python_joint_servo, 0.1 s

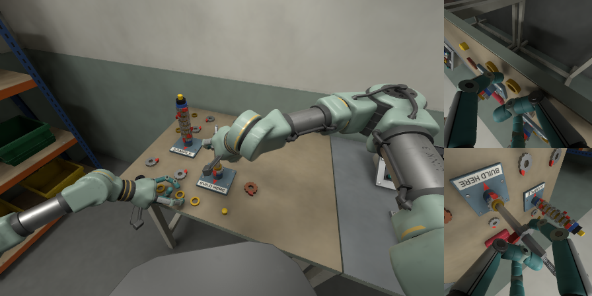R joints 94 32 -94 131 78 -100 118, 515 -67 169, 67 17 -72, 69 20 69, 45, tips 0 28 102, 30 14 151, -28 12 151. L joints 51 50 -70 111 98 -51 -15, 469 94 5, 19 -72 -67, -17 64 -75, 51, tips 0 -29 102, 31 -18 147, -31 -18 147. Torso joints 313. Base. Head -9 43. Camera 108 -12 553, 72 -11 -68, -15 -99 0
right.servo_j([1.648, 0.563, -1.645, 2.287, 1.370, -1.752, 2.062])
right.gripper.move(0.045)
right.move_thumb(0.000, 0.028, 0.102)
right.move_index(0.030, 0.014, 0.151)
right.move_middle(-0.028, 0.012, 0.151)
left.servo_j([0.895, 0.880, -1.217, 1.936, 1.706, -0.884, -0.254])
left.gripper.move(0.051)
left.move_thumb(0.000, -0.029, 0.102)
left.move_index(0.031, -0.018, 0.147)
left.move_middle(-0.031, -0.018, 0.147)
torso.move(0.313)
base.move(0.000, 0.000, 0.000)
head.move(-0.155, 0.747)

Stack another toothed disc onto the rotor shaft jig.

right.servo_j([1.505, 0.561, -1.693, 2.272, 1.188, -1.737, 2.066])
right.gripper.move(0.030)
right.move_thumb(0.000, 0.028, 0.101)
right.move_index(0.020, 0.012, 0.149)
right.move_middle(-0.018, 0.011, 0.148)
left.servo_j([0.894, 0.880, -1.217, 1.937, 1.704, -0.884, -0.253])
left.move_thumb(0.000, -0.028, 0.102)
left.move_index(0.032, -0.019, 0.147)
